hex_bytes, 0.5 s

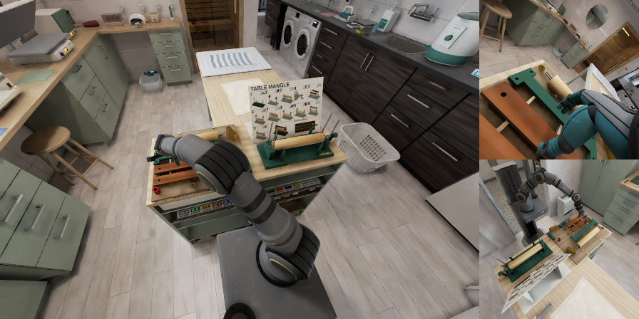R -286 594 479, 0 100 0, -25 0 97, 64, tips 12 1 104, 18 77 105, 3 77 105. Base. Head -13 52. Camera 685, 0 79 62, 100 0 0

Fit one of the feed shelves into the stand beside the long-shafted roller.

8007FD92A800800800355800800800800800800800800800800800800800800
